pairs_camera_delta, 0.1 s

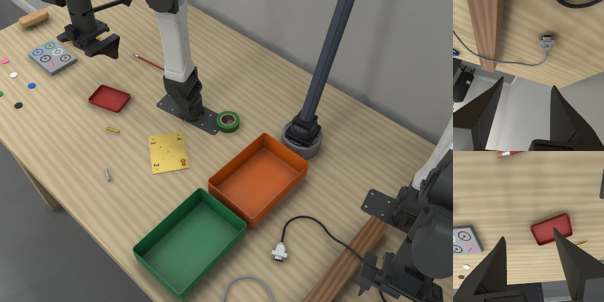R -329 -275 1149, -2 66 75, 81 45 -37, 75. L 267 257 719, -33 87 36, 85 44 -30, 75. Camera 856, -1 -60 -80

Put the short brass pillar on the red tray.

R: position x=+0 y=+1 z=-1 rotation rx=-0.2 ry=-0.3 rz=-0.5
